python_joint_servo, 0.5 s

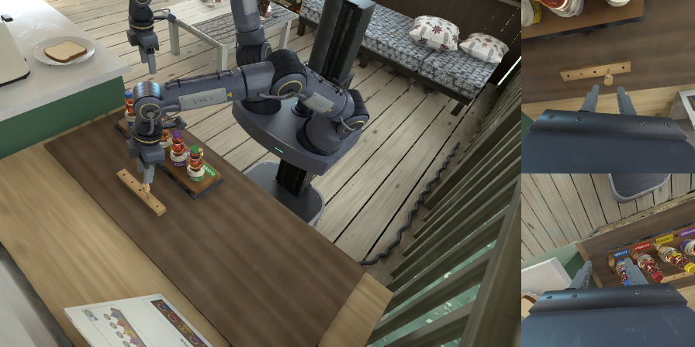R joints -18 7 -35 96 -16 73 2, 392 -370 999, -1 0 -100, 25 97 0, 60. L joints -30 65 -5 43 -17 71 17, 637 -63 917, 19 -4 -98, 25 97 1, 34. Torso joints 447. Base. Camera 888 457 1577, -55 -35 -75, -66 74 13
right.servo_j([-0.307, 0.124, -0.603, 1.682, -0.281, 1.268, 0.035])
right.gripper.move(0.060)
left.servo_j([-0.521, 1.143, -0.080, 0.745, -0.304, 1.237, 0.303])
left.gripper.move(0.034)
torso.move(0.447)
base.move(0.000, 0.000, 0.000)

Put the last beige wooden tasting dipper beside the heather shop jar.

left.servo_j([-0.506, 1.173, -0.081, 0.741, -0.305, 1.197, 0.300])
